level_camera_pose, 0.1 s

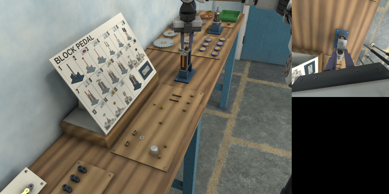R 146 491 991, 0 100 1, 100 0 -4, 23. Camera 643, -4 61 79, 100 7 0
R536623498500600501600500496023

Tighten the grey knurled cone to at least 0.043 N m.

R536623498501600501592499540023
